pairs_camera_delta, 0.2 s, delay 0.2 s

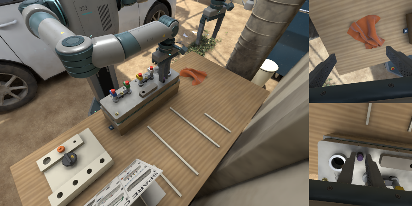R 48 -133 761, -1 61 79, -72 54 -43, 25. L 309 -383 860, -1 61 79, -83 43 -35, 128. Base. Camera 1482, 1 -61 -79

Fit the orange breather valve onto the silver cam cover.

R: position x=-7 y=-44 z=-67 rotation rx=-0.1 ry=+0.0 rz=+0.0 | L: position x=+0 y=+0 z=+0 | base forward=+0 left=+0 turn_left=+0.0
